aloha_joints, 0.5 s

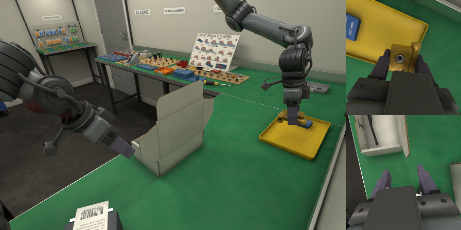R joints 15 80 -70 124 -26 -11 18, 236 -250 187, 11 50 -86, 99 -3 11, 60. L joints 24 37 -38 79 -58 -49 99, 501 298 120, 22 4 -97, 17 -99 0, 56. Torso joints 668. Base. Camera 611 -412 498, -63 59 -50, 71 70 -6
[0.419, 0.638, -0.667, 1.379, -1.017, -0.863, 1.726, 0.60, 0.268, 1.393, -1.227, 2.161, -0.457, -0.187, 0.321, 0.64, 0.668, 0.000, 0.000, 0.000]

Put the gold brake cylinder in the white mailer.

[0.247, 0.720, -0.662, 1.642, -1.014, -0.921, 1.822, 0.49, 0.267, 1.393, -1.228, 2.161, -0.456, -0.187, 0.321, 0.64, 0.668, 0.000, 0.000, 0.000]
